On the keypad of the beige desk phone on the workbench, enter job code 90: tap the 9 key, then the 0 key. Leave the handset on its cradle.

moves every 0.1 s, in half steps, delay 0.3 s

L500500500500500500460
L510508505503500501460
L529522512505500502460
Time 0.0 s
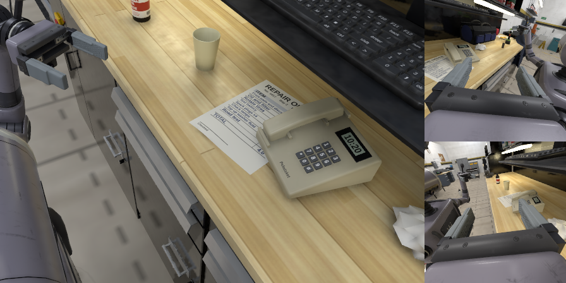C547 R556591280460507591591495540094e545648212 L452597385588507454454498411094e386664409

L552538518510498503500
L573550521514496503460
L586554518517496504460
L594552510517496506460
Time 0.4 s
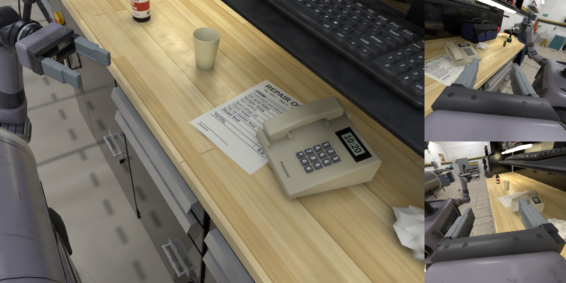C547 R556591280460508591591495540094e545648212 L458602387589510455454501411054e387665409

L595548501519494505460
L596544492519492505479e503460514
L596540486519490505500e531466518
L596534482517488506500e566482519
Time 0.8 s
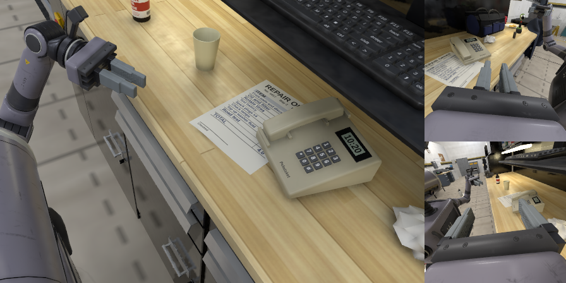C547 R556591280460508591591495540094e545648212 L478614390589519460457512410012e387662410

L597530475518488508500e591490518
L598526470519488510500e604492513
L596522466518486508500e609490504
L595520463516484509500e614488496
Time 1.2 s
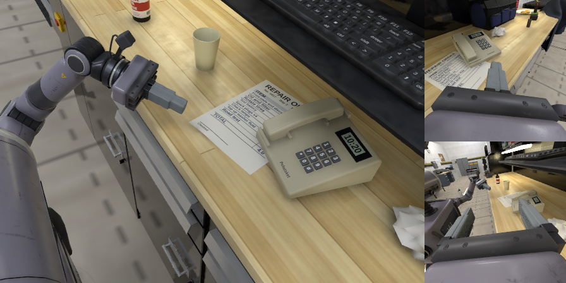C547 R556591281460508591591495540094e545648212 L500622386591530470463522410000e400657414

L592520462517482511500
L590518461518480512500
L586518462516478513500
L585520465517476515500
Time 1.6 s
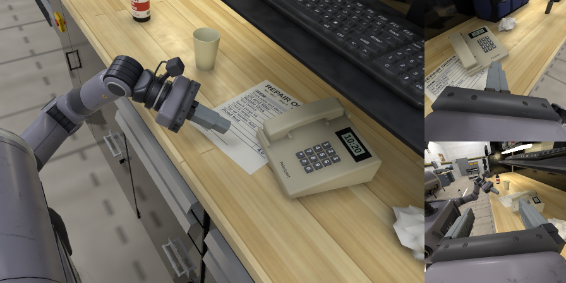C547 R556591280460508591591495540094e545648212 L521628378590540485470532410000e425654413

L580522473515476516500
L569522479512476515500
L551520488509480512500
L534514493506486509500
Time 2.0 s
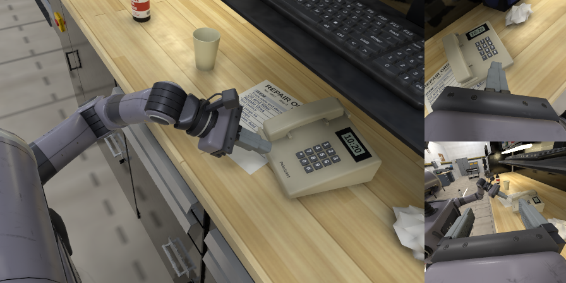C547 R556591280460508591591495540094e545648212 L540633370586551505481541411000e447647405

L519508499502490506500
hold
L502500499
hold
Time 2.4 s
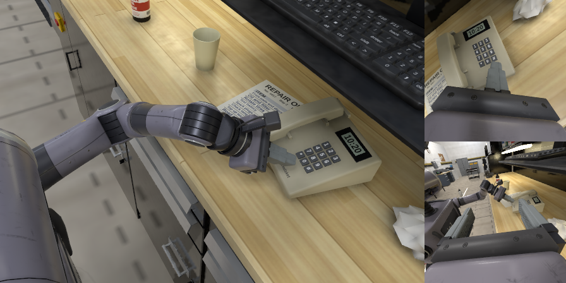C547 R556591280460508591591495540094e545648212 L548636369580557518488545411000e457643398

hold
L515496505
L539492511
L560494517
L573498521
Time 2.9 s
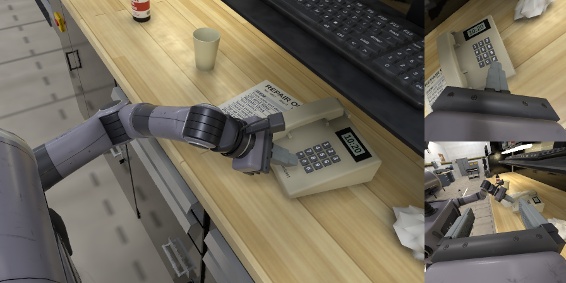C547 R556591280460508591591495540094e545648212 L549636369580557518489545411000e458643398

L563506518
L541520512
L522528506
L510532505
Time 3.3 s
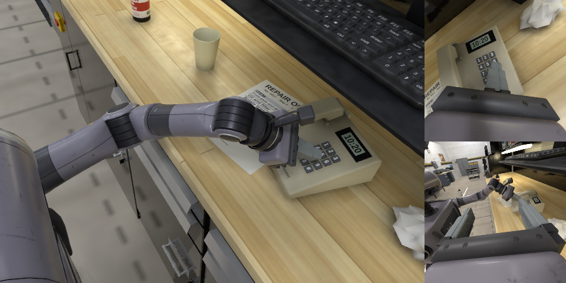C547 R556591280460508591591495540094e545648212 L563636373580557518488545411000e463640392

L504526500
L500516500
L499504498
L495486498
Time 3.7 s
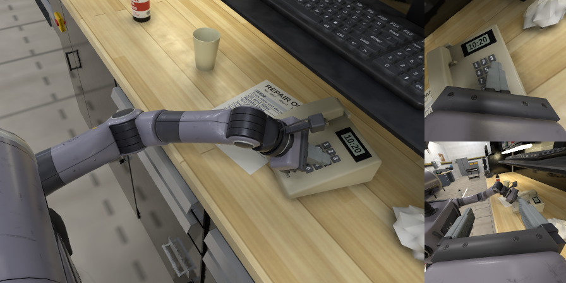C547 R556591280460508591591495540094e545648212 L566641374581556518489545411000e464643391

L483478505
L465484516
L464498518
L479510512
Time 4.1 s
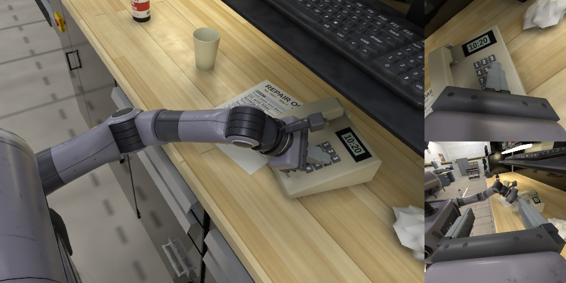C547 R556591280460507591591495540094e545648212 L565639374581556518489545411000e463642392

L496520506
L503530503
L505526502
L503514501
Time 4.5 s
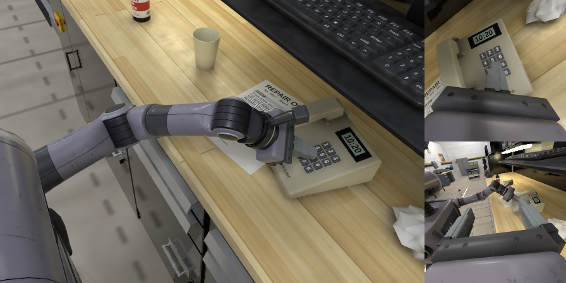C547 R556591280460507591591495540094e545648212 L560641377580557518489545411000e459644396

L500502500
L496486500
L488472498
L479470495
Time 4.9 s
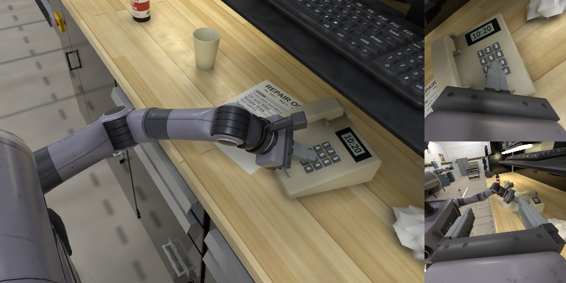C547 R556591280460507591591495540094e545648212 L560643377581556518489545411000e459645396

L479478495
hold
hold
hold
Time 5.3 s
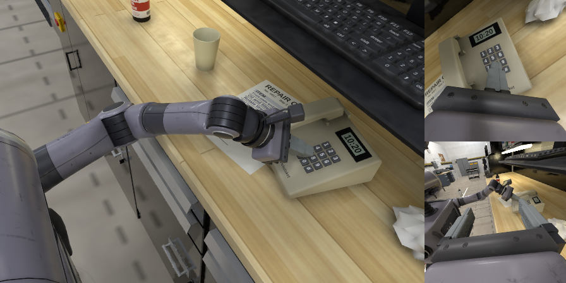C547 R556591280460508591591495540094e545648212 L557637377581556518489545411000e458643397

hold
L469486493500500500540
L437472486500500500540
L421466484500500500540
L420472482500500500540
